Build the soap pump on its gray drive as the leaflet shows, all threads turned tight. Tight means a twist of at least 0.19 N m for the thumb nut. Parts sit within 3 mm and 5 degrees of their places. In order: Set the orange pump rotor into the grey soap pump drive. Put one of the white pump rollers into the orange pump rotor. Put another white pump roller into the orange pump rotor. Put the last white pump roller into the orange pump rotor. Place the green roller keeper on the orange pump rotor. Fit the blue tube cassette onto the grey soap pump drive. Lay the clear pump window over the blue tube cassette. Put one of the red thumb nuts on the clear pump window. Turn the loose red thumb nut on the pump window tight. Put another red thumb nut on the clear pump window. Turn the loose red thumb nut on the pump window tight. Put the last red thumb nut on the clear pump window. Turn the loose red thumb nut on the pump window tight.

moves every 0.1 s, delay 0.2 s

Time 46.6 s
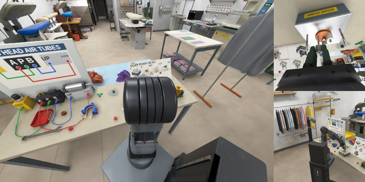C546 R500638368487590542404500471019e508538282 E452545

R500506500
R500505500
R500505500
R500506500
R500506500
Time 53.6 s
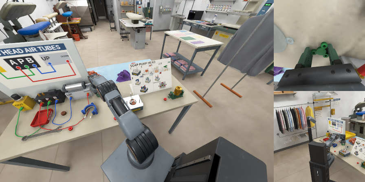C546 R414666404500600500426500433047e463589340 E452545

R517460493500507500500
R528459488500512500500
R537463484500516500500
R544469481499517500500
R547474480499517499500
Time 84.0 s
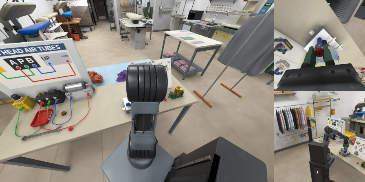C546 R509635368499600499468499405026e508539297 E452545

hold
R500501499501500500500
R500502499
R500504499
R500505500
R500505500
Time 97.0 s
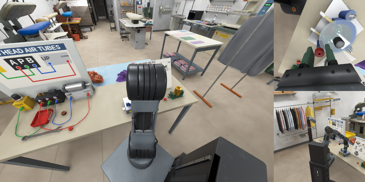C546 R509639367499600500406500535035e508540298 E452545

R500500500501442500500
R500500500501442500500
R501500500500442499500
R501500500500442499500
R500500500500442500500
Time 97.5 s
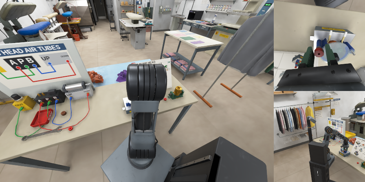C546 R509639367499600500423499436035e508539298 E452545

R500499500500443500500
R500499500500442500500
R500500500500442500500
R500500500501442500500
R500500500501442500500
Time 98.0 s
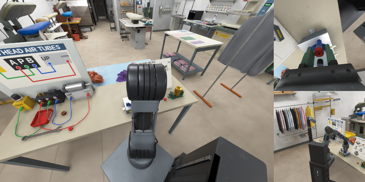C546 R509639367499600500516500401035e508540298 E452545

R500500500500442499500
R500500500500445499500
R499500500500465500500
R500500500500487500500
R500500500
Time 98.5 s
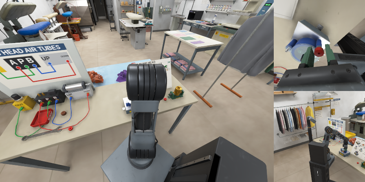C546 R509639367500600500593500463035e508540298 E452545

R500500500500500500480
hold
hold
hold
hold
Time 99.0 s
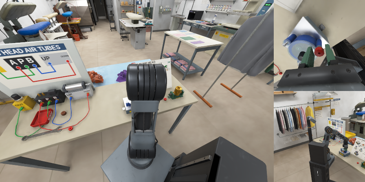C546 R509639367500600500597500475033e508539298 E452545

hold
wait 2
R500500500500523500500
R500500500500547500500
R500500500500557501500
R500500500500558501500
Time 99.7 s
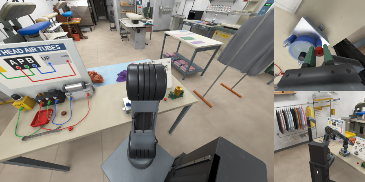C546 R509639367500600500593500463024e508539298 E452545

R501500500500558500500
R501500499500558500500
R501500499500558500500
R501500499500558500500
R501500499500558500500
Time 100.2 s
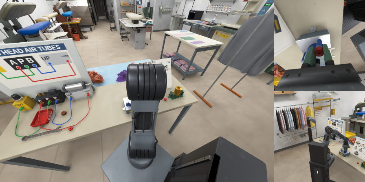C546 R509639367499600500516500401024e508540298 E452545

R501500498500558500500
R501500498500558500500
R501500498500559501500
R501500498500558501500
R500500498499558501500
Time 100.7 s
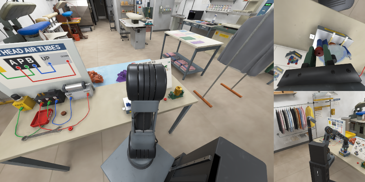C546 R509639367500600500423500436024e508540298 E452545

R500500498499558501500
R500500498500558501500
R500499498500558501500
R500499498500559501500
R499499498500558501500
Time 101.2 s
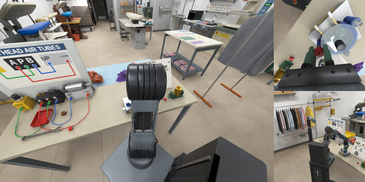C546 R509639368500600500406500535024e508540298 E452545

R499499498500558501500
R499499498501557501500
R499499498501558501500
R499499499501559501500
R499499499501558501500
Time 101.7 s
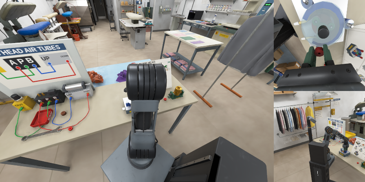C546 R509639367500600500483501599024e508540298 E452545

R499499499501558501500
R499499499500558501500
R499499499500558501500
R499499500500554501510
R499499500500535501500
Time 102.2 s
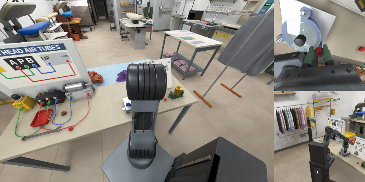C546 R509639367500600500577500564024e508540298 E452545

R499499500500514500500
hold
hold
hold
R501500500500496501500
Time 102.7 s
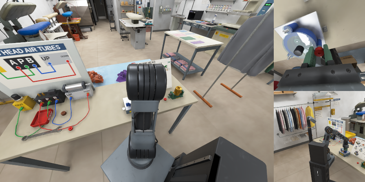C546 R509639367500600500599500517030e508540298 E452545

R500500500500478500500
R500500500500459500500
R500500500500448500500
R500500500500446500500
R500500500500445500500
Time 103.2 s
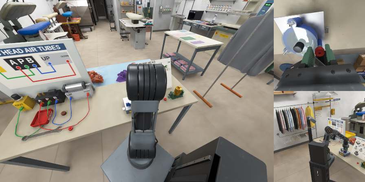C546 R509639367500600500589500546034e508539298 E452545

R500500500500445500500
R500500500500446500500
R500500500500445500500
R500500500500445500500
R500500500500445500500
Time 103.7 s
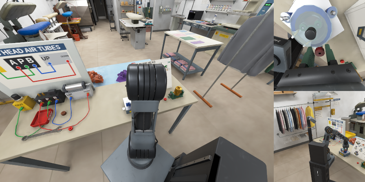C546 R509639367499600500512500599034e508540298 E452545

R500500500501445500500
R500500500501446500500
R500500500500446500500
R500500500500446499500
R500500500500446499500
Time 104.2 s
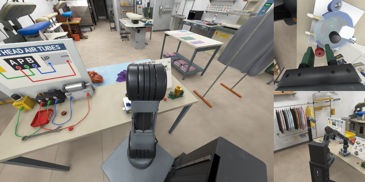C546 R509639367499600500424499565034e508539298 E452545

R500500500500445500500
R500500500500446500500
R500500500500446500500
R500500500500445499500
R500500500500445500500
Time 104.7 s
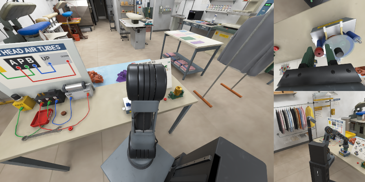C546 R509639367499600500404499473034e508539298 E452545

R500500500500446500500
R500499500500446500500
R500500500500446500500
R500500500500446500500
R500500500501446500500
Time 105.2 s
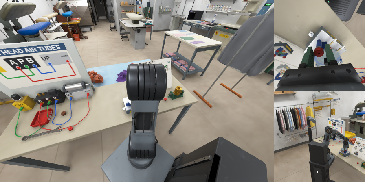C546 R509639367499600500469499405034e508540298 E452545

R500500500501445500500
R500500500500446499500
R500500500500449499500
R500500500500467500500
hold
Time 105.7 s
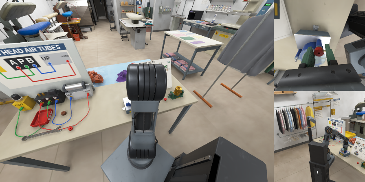C546 R509639367500600500562500421034e508540298 E452545

R500500500500498500500
R500500500500500500480
hold
hold
hold
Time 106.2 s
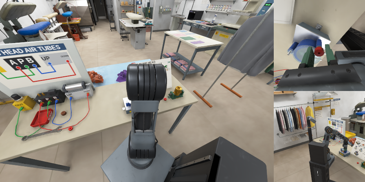C546 R509639367500600500582500443034e508540298 E452545

hold
hold
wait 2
R500500500500522500500
R500500500500544500500
R500500500500553500500
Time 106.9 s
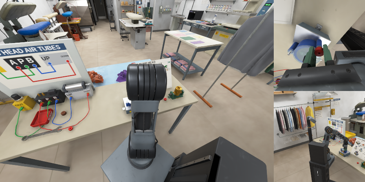C546 R509639367499600500582500443024e508540298 E452545

R501500499500554500500
R501500499500555500500
R501499499500555500500
R501499499500554501500
R501499499500555501500
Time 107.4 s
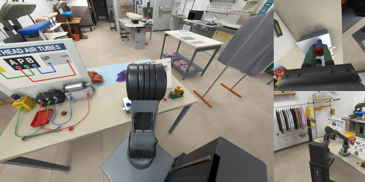C546 R509639367500600500507500400024e508540298 E452545

R501499498500554501500
R501499498500555500500
R501499498500555501500
R500499498500555501500
R500499498499554501500
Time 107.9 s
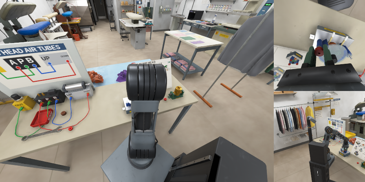C546 R509639367500600500421500438024e508540298 E452545

R500499498499554501500
R500499498500555501500
R500499498500555501500
R500499498500554501500
R499499498500555501500
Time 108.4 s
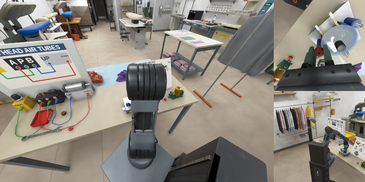C546 R509639367500600500405500531024e508540298 E452545

R499499498500555501500
R499499498500554501500
R499499498501554501500
R499499498501555501500
R499499499501554501500
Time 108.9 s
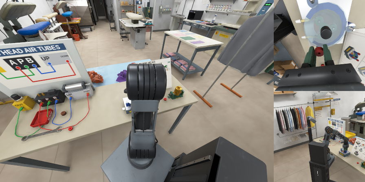C546 R509639367500600499473501596024e508540298 E452545

R499499499501554501500
R499499499501555501500
R499499499500555501500
R499499499500555500500
R499499500500551500510
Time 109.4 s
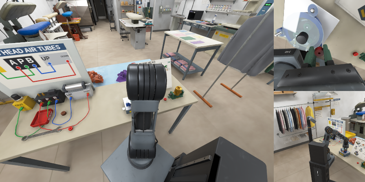C546 R509639367500600500565500576024e508540298 E452545

R499499500500533500500
R499499500500513500500
hold
hold
hold
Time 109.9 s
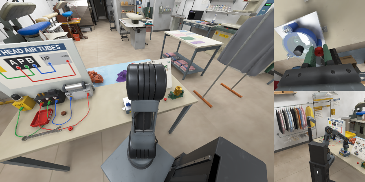C546 R509639367500600500598500517024e508540298 E452545

R501500500500496500500
R501500500500478500500
R500500500500458500500
R500500500500448500500
R500500500500446500500
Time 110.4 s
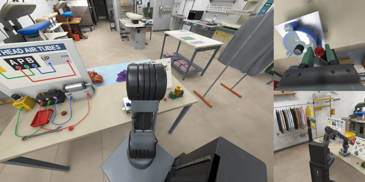C546 R509639367500600500596500530034e508540298 E452545

R500500500500446500500
R500500500500446500500
R500500500500445500500
R500500500500446500500
R500500500500446500500
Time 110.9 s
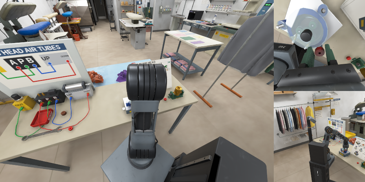C546 R509639367500600500531500595034e508540298 E452545

R500500500500445500500
R500500500500445500500
R500499500500445500500
R500499500500446500500
R500500500500446500500
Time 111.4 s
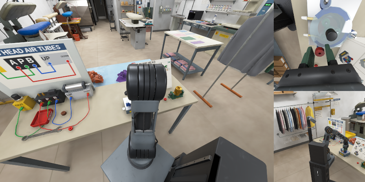C546 R509639367499600500437500578034e508540298 E452545

R500500500500445500500
R500500500500446500500
R500500500501446500500
R500500500501446499500
R500500500500446499500
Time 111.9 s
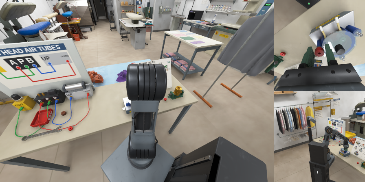C546 R509639367499600500400499491034e508540298 E452545

R500500500500445499500
R500500500500445500500
R500500500500445500500
R500500500500446500500
R500500500500446500500
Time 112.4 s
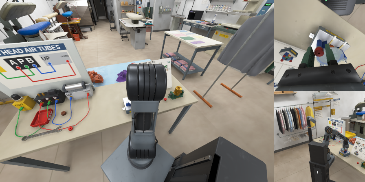C546 R509639367500600500452500412034e508539298 E452545

R500500500500446500500
R500500500500446499500
R500500500500446499500
R500500500500449500500
R500500500500467500500
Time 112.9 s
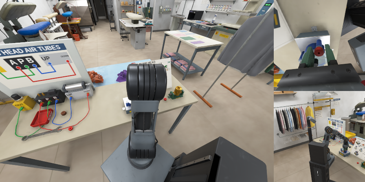C546 R509639367500600500546500411034e508540298 E452545

hold
hold
R500500500500500500480
hold
hold
hold
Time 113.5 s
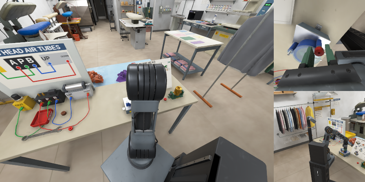C546 R509639367500600500582500443034e508540298 E452545

hold
hold
hold
hold
R500499499500522501500
R500499499500543501500
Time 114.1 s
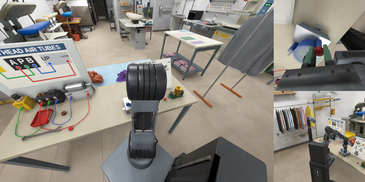C546 R509639367500600500582500443024e508540298 E452545

R500499499500553501500
R500499499500554501500
R501499499500555500500
R501499499500554500500
R501499499500555500500
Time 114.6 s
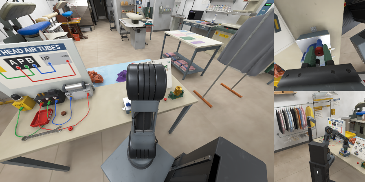C546 R509639367500600500519500402024e508540298 E452545

R501499499500555500500
R501499499500555500500
R501499498500554501500
R500499498500554501500
R500499498500555501500
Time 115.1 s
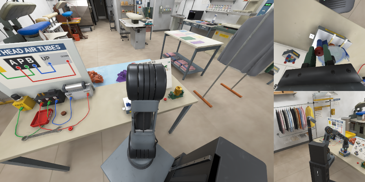C546 R509639367500600500429500430024e508540298 E452545

R500499498500555501500
R500499498500554501500
R500499498500554501500
R500499498500555501500
R500499498500555501500
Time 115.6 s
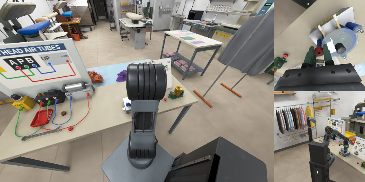C546 R509639367500600500402500519024e508540298 E452545

R500499498500554501500
R499499498500555501500
R499499498500553501500
R499499498501548501500
R499499499501541501500
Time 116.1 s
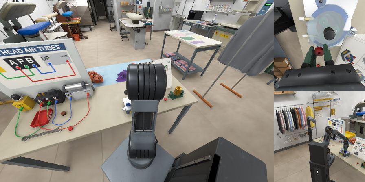C546 R509639367500600499460501592024e508540298 E452545

R499499499501538501500
R499499499501536501500
R499499499501532501500
R499499499501526500500
R499499499501516500500
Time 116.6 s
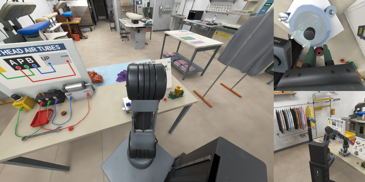C546 R509639367500600499529501596024e508540298 E452545

hold
hold
R499499499500510500500
R499499499500518500500
R499499499500522500500
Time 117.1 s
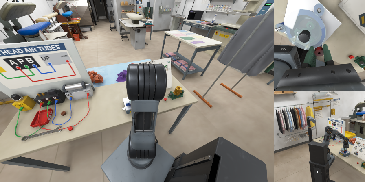C546 R509639367500600500547501588024e508540298 E452545

R499499499500521500500
R499499499500514500500
hold
hold
R500500500500500500500
